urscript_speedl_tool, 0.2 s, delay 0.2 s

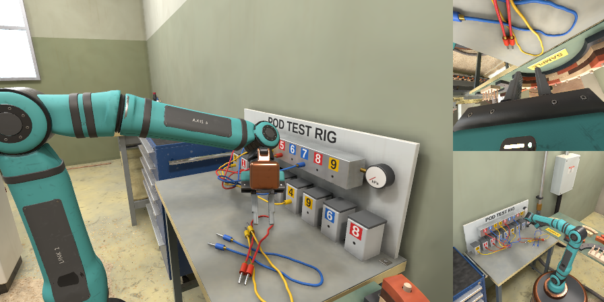R 84 342 552, -4 77 -64, 100 0 -7, 27. Camera 479, -1 28 96, 100 2 0

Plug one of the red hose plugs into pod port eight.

speedl(in_tool([0.057, -0.028, 0.063, 0.22, 0.00, 0.29]), a=5)
rq_move(192)
